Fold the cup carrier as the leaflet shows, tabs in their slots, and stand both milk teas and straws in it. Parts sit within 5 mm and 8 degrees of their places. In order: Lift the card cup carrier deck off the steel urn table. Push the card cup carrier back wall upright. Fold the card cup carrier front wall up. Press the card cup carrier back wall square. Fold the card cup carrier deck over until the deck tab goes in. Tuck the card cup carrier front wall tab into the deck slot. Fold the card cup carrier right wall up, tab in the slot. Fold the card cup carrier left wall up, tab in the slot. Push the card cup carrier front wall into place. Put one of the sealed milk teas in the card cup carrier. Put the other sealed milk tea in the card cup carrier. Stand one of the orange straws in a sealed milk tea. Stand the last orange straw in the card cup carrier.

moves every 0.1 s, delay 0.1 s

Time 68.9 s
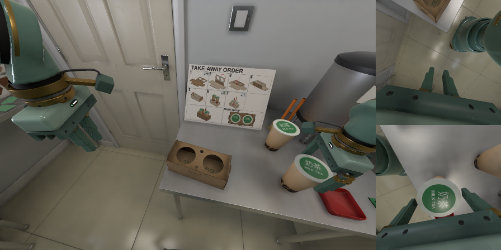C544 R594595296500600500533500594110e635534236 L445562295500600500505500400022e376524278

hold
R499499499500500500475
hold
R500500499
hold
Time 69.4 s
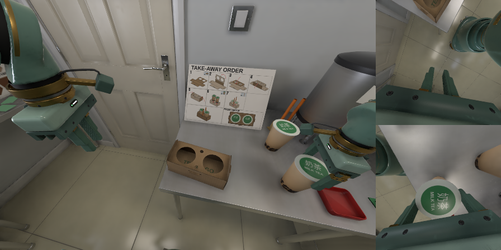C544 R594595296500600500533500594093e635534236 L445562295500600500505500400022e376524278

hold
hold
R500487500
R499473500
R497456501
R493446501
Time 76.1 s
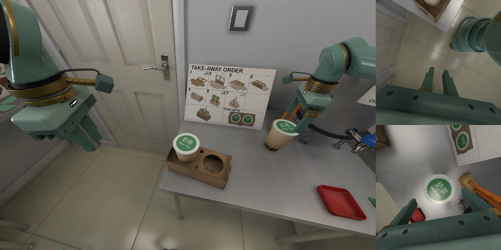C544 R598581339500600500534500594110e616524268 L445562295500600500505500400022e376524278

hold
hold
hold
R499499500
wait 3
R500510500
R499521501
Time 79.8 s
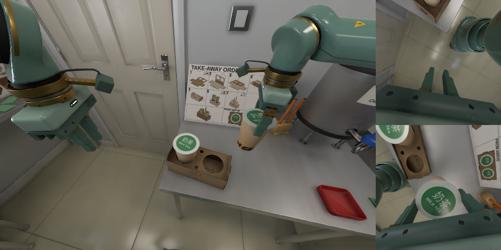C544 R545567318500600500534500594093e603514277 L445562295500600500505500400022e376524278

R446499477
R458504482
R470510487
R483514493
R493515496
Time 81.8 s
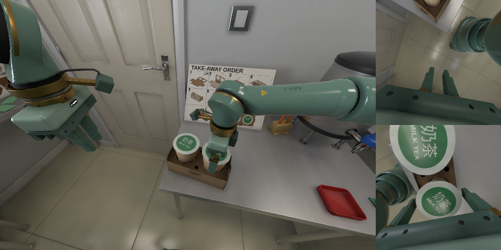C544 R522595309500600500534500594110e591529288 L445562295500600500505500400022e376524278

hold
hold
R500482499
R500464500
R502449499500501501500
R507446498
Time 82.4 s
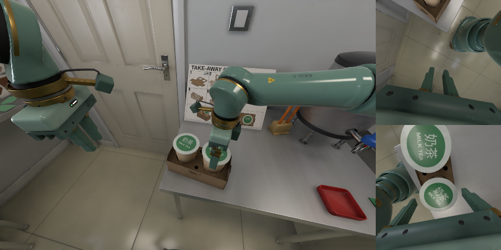C544 R523583309500600500535500594110e592522286 L445562295500600500505500400022e377524278

R519454498500503500500
R533468497500505500500
R550483495499508500500
R562493493499509500460
R571498492499510500460
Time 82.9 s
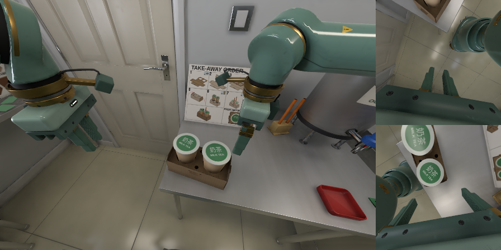C544 R543568307499600500544500590110e608515273 L445562295500600500505500400022e376524278

R575500492500511499460
R575501491500512499500
R575501492499512499500
R576501492499512499460
R575501492500511499460
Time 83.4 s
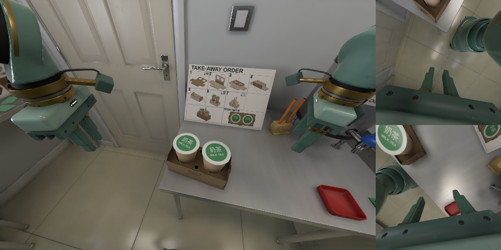C544 R581568304499600500562500579056e629520248 L445562295500600500505500400022e376525278

R575501492500511499472
R575501492499512499500
R568501493499511499500
R561501494499509499500
R548501495500507499500
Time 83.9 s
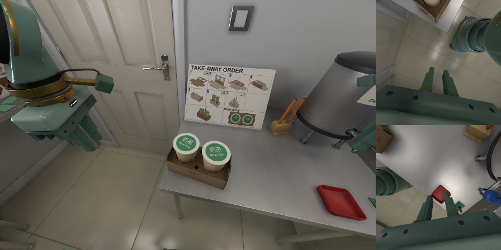C544 R617568301498600500575501566028e635527231 L445562295500600500505500400022e376524278

R534501496500505498500
R519501498500503498500
hold
hold
hold
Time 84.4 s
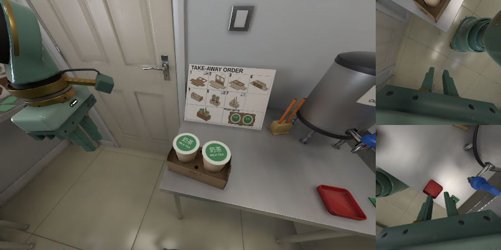C544 R627568300500600500579500562028e636528229 L445562295500600500505500400022e376524278

B502500503
B506502512
B512504524
B517505534
B521506541
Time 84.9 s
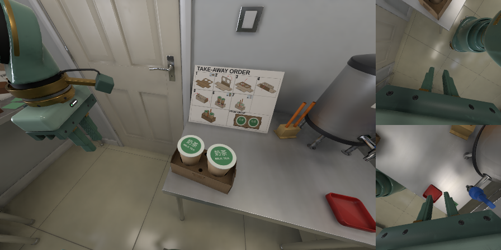C544 R627568300500600500579500562028e636528229 L445562295500600500505500400022e377524278

B522507544
B521507543
B519506538
B515504529
B509502516
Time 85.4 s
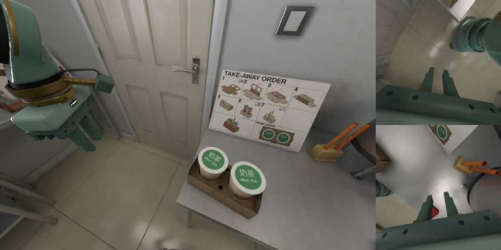C544 R627568300500600500579500562028e636528228 L445562295500600500505500400022e377524277

hold
hold
hold
hold
hold
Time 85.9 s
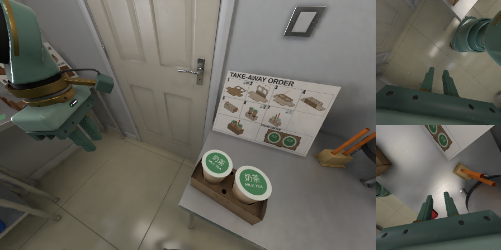C544 R627568300500600500579500562028e636528229 L445562295500600500505500400022e376524278

R500499499
hold
hold
hold
R506499507
R514499516
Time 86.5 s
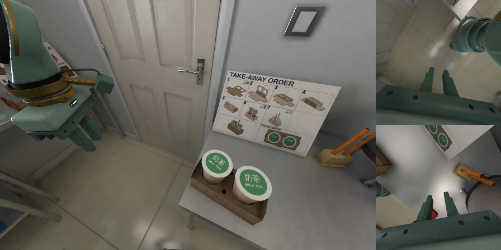C544 R627568300500600500579500562028e636527230 L445562295500600500505500400022e376524278

R522500525
R525500530
R526499531
R523499528
R518499520
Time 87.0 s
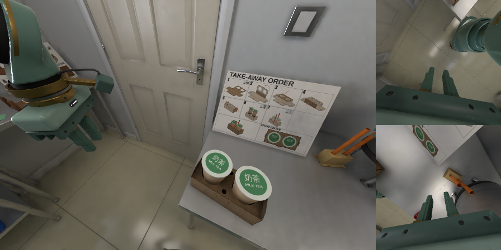C544 R638568314499600500578501562028e631523244 L445562295500600500505500400022e376524278

R511499513
R506499506
hold
hold
hold
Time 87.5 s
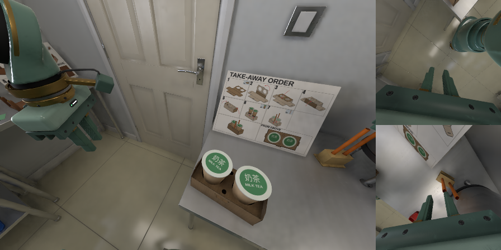C544 R642568319500600500578500562028e629523248 L445562295500600500505500400022e376524278

hold
R506501507
R511503512
R508503510
hold
hold
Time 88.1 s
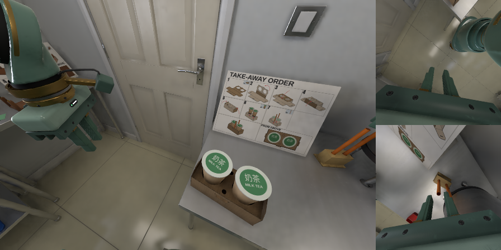C544 R645569323499600500578501562028e627523253 L445562295500600500505500400022e376524278

hold
R500487499
R499477498
R496483495
R495498493
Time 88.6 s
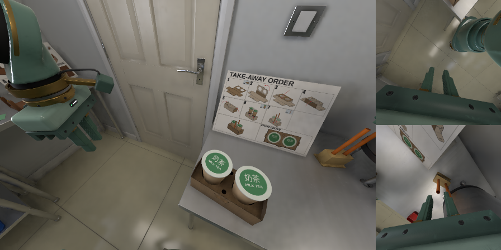C544 R645563322500600500578500562028e627520252 L445562295500600500505500400022e376524278

R497510495
R499514498
R500510499
R500504499500501500500
hold
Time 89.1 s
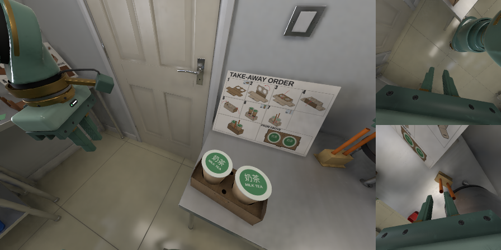C544 R644568320500600500578500562028e628522250 L445562295500600500505500400022e376524278

hold
hold
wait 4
R504514502
R506528505
R505532504
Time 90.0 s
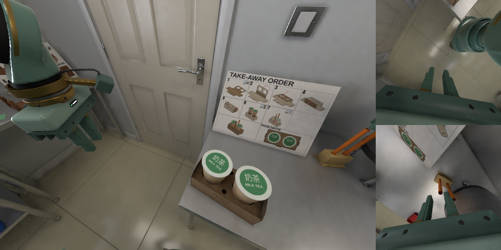C544 R645574322500600500579501561028e629525251 L445562295500600500505500400022e376524278

R501526501
R500515499
hold
hold
R499499500500500500481
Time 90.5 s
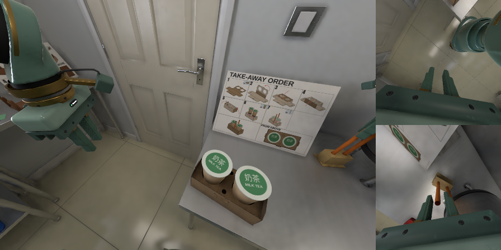C544 R646581322500600500579500561028e629528251 L445562295500600500505500400022e376524278

hold
hold
R500500499
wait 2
R500485500
R500468500
R500450500
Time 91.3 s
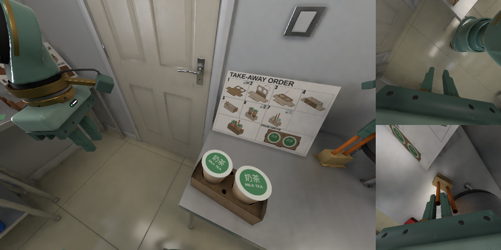C544 R646577322499600500579501561011e628526251 L445562295500600500505500400022e376524278

R498442499
R492439499
R485443497
R473455494500499500500
R461469492
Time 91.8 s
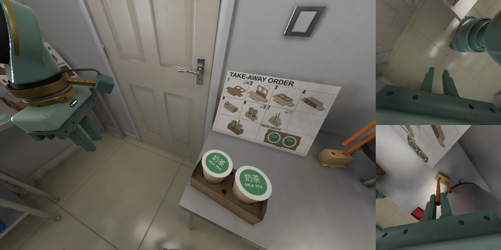C544 R642548321500600500579500561011e623512252 L445562295500600500505500400022e376524278

R447483490
R436492488
R430497486
R430499486499499501500
R429500486
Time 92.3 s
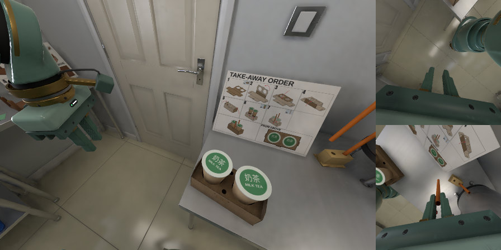C544 R612542315501600501578499562011e625510247 L445562295500600500505500400022e376524278

R430500486
R429500485
R429499485
R429500486499499501500
R430500486
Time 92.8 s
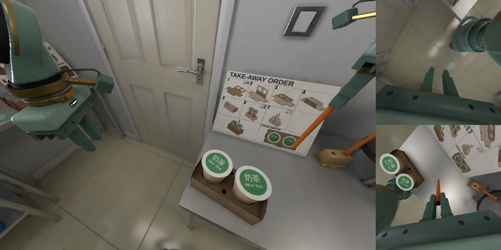C544 R575542308501600500578499563011e619508256 L445562295500600500505500400022e376524278

R431500486
R434500487500500501500
R443504488
R455510491
R470521494
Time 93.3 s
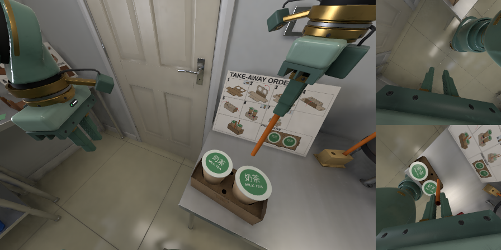C544 R544543301501600500577499563011e606507271 L445562295500600500505500400022e377524278

R483532497500499501500
R493540498
R498541499500500500500
R500533499
R500522499
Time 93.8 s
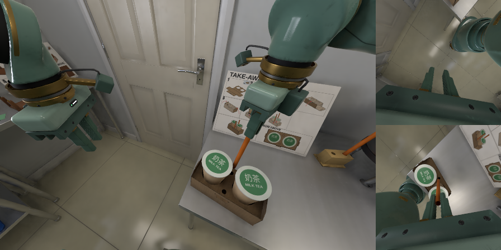C544 R537561300500600500577500564011e605518277 L445562295500600500505500400022e376524278

R500511499
hold
hold
hold
R501501501
R502503501
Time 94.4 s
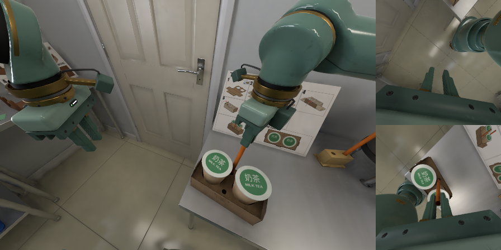C544 R537565300500600500577500564011e606520277 L445562295500600500505500400022e376524278

R501504501
R500505500
R500507500
R500508499
hold
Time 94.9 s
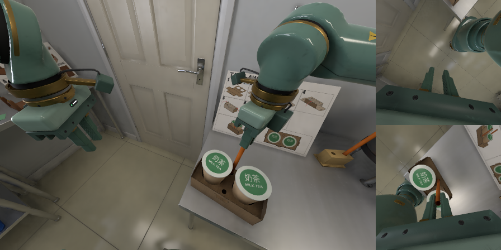C544 R537568300500600500577500564011e606521277 L445562295500600500505500400022e376524278

hold
R501504500
hold
hold
R500498499
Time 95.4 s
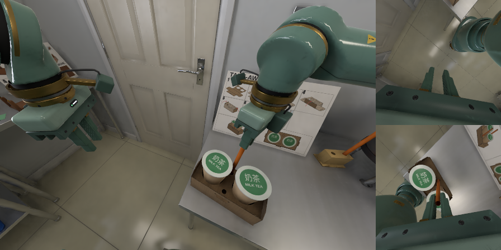C544 R537568300500600500577500564011e606521277 L445562295500600500505500400022e376525278

R500492500
R500491500
R500494499
hold
R500499500
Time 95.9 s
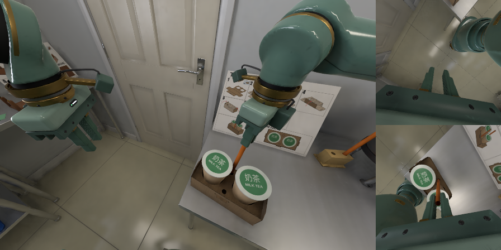C544 R537565300500600500577500564011e606520277 L445562295500600500505500400022e376524278

R500499500
hold
hold
R501501499
R501503499
R501504499
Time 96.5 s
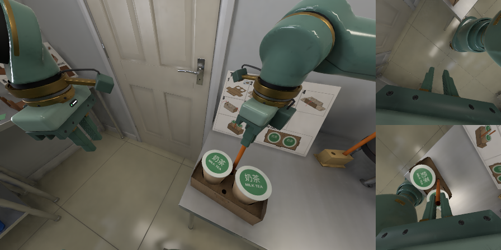C544 R538566300500600500577500564011e606520277 L445562295500600500505500400022e376524278

R501504499
R500506499
R500507499
R500505500
hold
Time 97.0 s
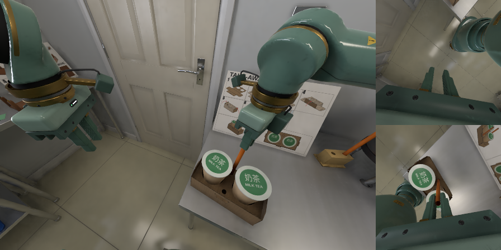C544 R538568300500600500577500564011e607522277 L445562295500600500505500400022e376524278

hold
R500500499
R500501499
R500510499
R500519499
R500525499
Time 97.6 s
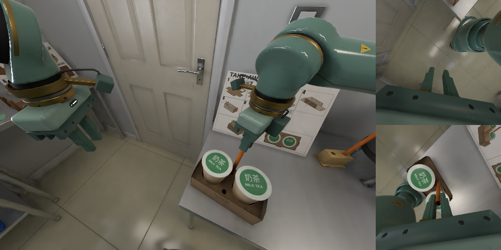C544 R538573300500600500577500564011e607524277 L445562295500600500505500400022e376524278

R501525500
R500520500
R500514499500500500517
R500507499
hold
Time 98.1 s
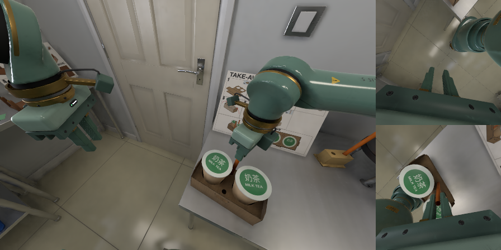C544 R538582300500600500577500564011e608530278 L445562295500600500505500400022e376524278

hold
hold
hold
hold
hold
R500482500
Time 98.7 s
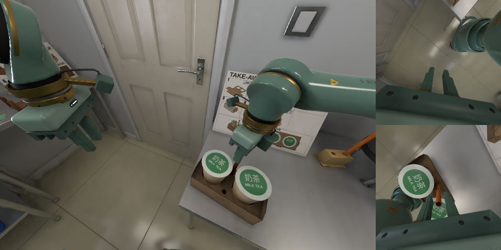C544 R538582300500600500577500564028e608530278 L445562295500600500505500400022e376524278

R500466500
R501458500
R506461500500499500500
R518471503499498500500
R531485505498497499500
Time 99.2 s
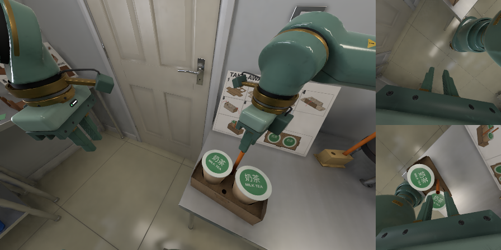C544 R540565300500600500576500564028e609519274 L445562295500600500505500400022e377524278

R547494508498495498500
R558498510498493498500
R567499512498493497500
R571500512498493497500
R574500513498492496500
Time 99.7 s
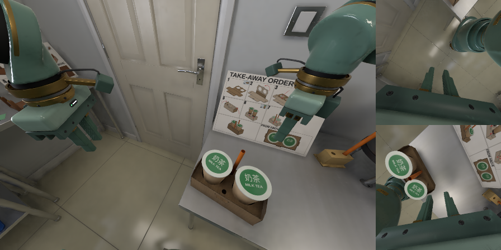C544 R567563306504600497570500572028e622518259 L445562295500600500505500400022e376524278

R574500513498492496500
R573500513498492496500
R573500513498492496500
R574500513498492496500
R573500513498492496500
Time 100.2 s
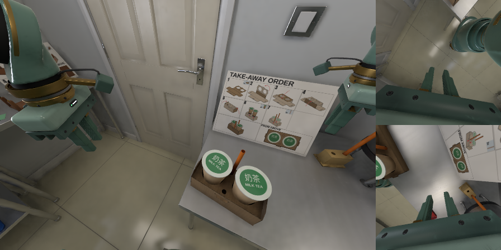C544 R605563313509599493558500581028e627517249 L445562295500600500505500400022e376524278

R573500513499492496500
R573500513499492496500
R569499512499493495500
R561500511498493495500
R547503509499494496500
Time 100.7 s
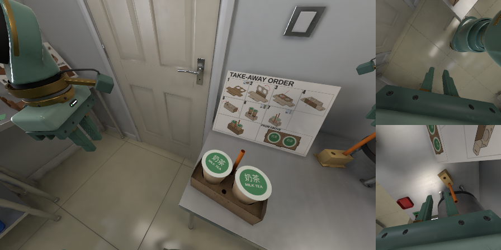C544 R642563320515598492547500588028e624517254 L445562295500600500505500400022e376524278

R533508506500496497500
R520513503
R509515502500499498500
R502509501
R500503500
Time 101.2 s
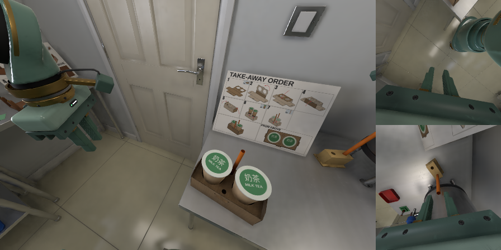C544 R654569323518598491542500591028e623520258 L445562295500600500505500400022e376524278

hold
hold
R500514500
R500528500
R502531499
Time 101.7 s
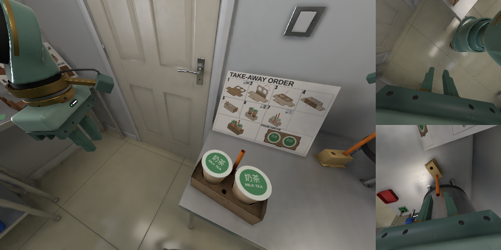C544 R654573323519598491542500591028e625523257 L445562295500600500505500400022e377524278

R504524498
R503513498500500500500
hold
hold
R499499499500500500480
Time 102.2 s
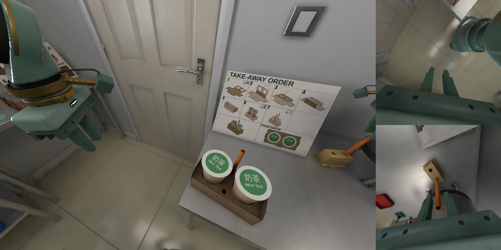C544 R655581322519598491542500591028e626526257 L445562295500600500505500400022e376524278

R500500499
hold
R500500500
hold
hold
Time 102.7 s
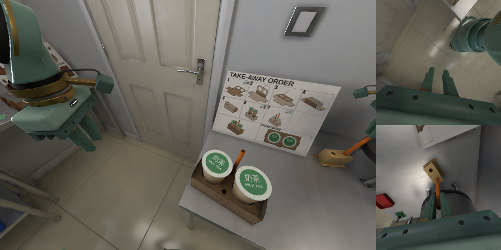C544 R655581322519598491542500591011e626526257 L445562295500600500505500400022e376524278

R500485500
R499467500
R495449501
R490440502
R484438500500499500500
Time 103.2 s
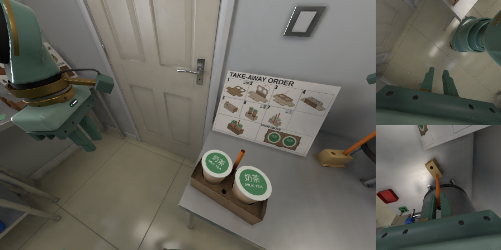C544 R653563323519598491542500591011e622517258 L445562295500600500505500400022e376524278

R479444496500497500500
R469456490500495500500
R459469485500494501500
R448482481499492501500
R440493479499491501500
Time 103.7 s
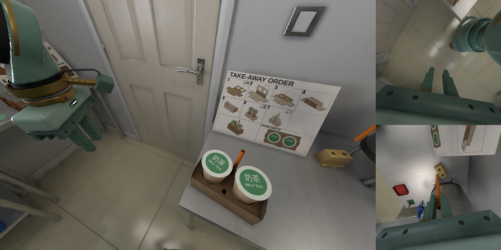C544 R636542317520598493534499594011e621505250 L445562295500600500505500400022e376524278

R433498479499491501500
R430499480499491501500
R429500480499490501500
R429500480499490501500
R430500480500490501500e494498511
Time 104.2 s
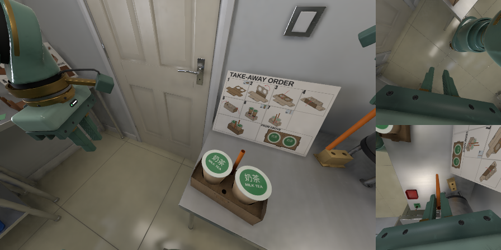C544 R601542307521598497517500599011e622503245 L445562295500600500505500400022e376524278

R428500480500490501500e490498518
R428500480499491501500
R428499480499491501500
R428499480499490501500
R429500479499490501500
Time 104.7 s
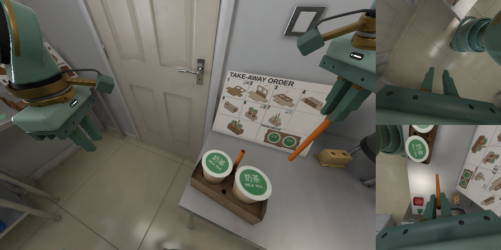C544 R564542296522597500500500600011e613499257 L445562295500600500505500400022e376524278

R431500480500490502500
R432501480500491502500
R440503483500492501500
R451508486499493501500
R467519490
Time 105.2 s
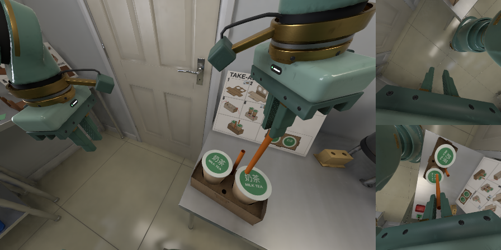C544 R533543287522598504484500599011e593496272 L445562295500600500505500400022e377524278

R480531493499498501500
R491539497
R497541499500499501500
R499535499
R500523499
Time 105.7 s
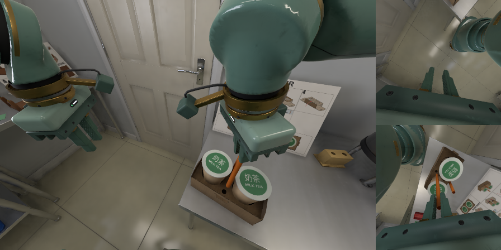C544 R528561285521598504482500598011e589507281 L445562295500600500505500400022e376524278

R500511499e501511505
hold
hold
hold
R498501498
R496502498
